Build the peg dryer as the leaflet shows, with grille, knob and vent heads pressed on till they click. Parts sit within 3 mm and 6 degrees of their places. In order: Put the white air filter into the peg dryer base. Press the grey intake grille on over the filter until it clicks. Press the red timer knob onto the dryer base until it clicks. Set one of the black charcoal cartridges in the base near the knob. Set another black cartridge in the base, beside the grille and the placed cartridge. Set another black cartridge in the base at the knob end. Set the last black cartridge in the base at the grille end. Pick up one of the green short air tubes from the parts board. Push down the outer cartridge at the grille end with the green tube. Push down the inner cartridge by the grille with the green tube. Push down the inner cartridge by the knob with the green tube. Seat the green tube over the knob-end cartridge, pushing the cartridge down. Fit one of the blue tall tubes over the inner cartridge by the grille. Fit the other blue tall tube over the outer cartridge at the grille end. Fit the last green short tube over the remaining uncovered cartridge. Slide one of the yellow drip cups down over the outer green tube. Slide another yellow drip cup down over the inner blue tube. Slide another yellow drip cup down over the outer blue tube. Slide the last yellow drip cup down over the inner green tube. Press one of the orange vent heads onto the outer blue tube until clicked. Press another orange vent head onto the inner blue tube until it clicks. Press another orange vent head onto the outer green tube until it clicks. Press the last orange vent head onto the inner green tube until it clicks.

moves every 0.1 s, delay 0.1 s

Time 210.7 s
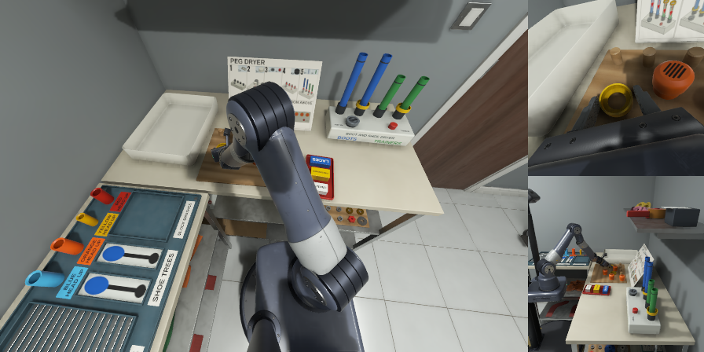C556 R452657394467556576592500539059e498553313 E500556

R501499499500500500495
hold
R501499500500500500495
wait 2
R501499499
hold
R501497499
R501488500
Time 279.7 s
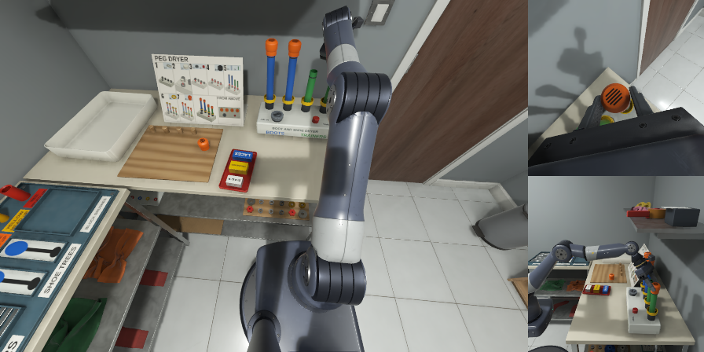C556 R574594442538577551580501440058e544555328 E500556

hold
hold
hold
R498490497
R494481494
R487481491
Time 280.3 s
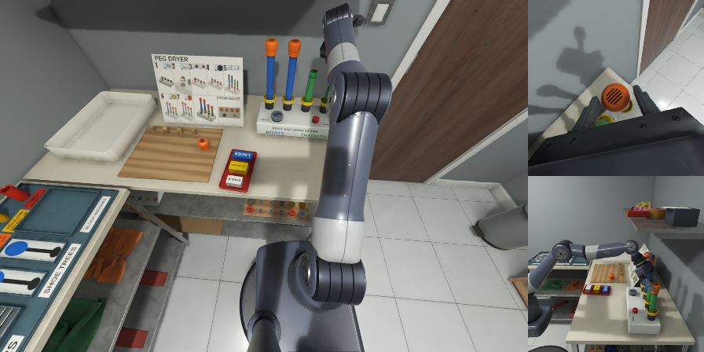C556 R574592441539577551580500440062e543554327 E500556

R481488488
R473495485
R465500483
R459505480
R455509479
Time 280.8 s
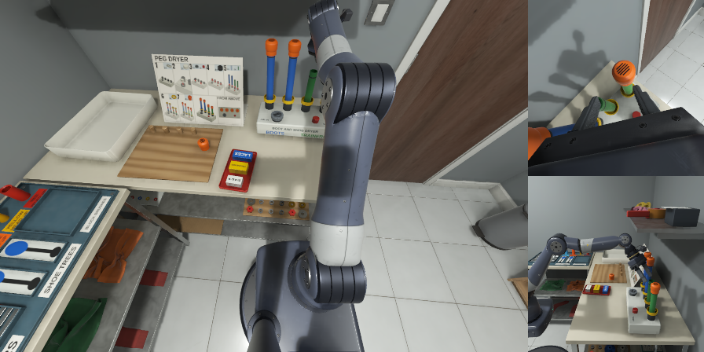C556 R559588434539577552580501440062e538547321 E500556

R453512478
R453514478
R454515478
R454516478499499500500
R455516479
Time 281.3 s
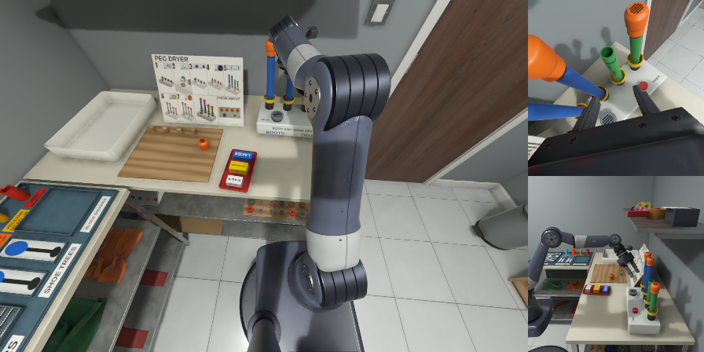C556 R534596423539576552580500440062e528541311 E500556

R454518479
R454519479
R455519480
R455518480
R455518481
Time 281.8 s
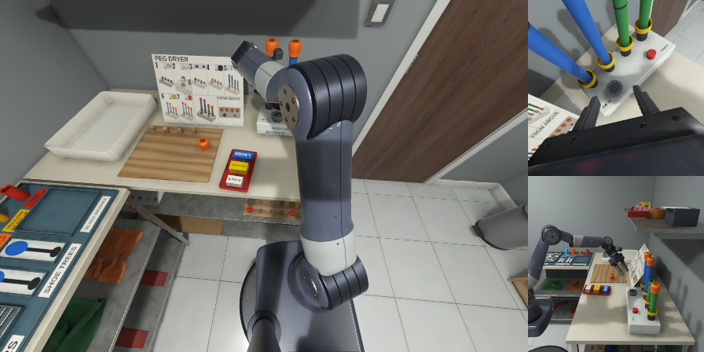C556 R508606412539577551580500440062e519540307 E500556

R454519481
R455519482
R454518482
R455518483
R454519484
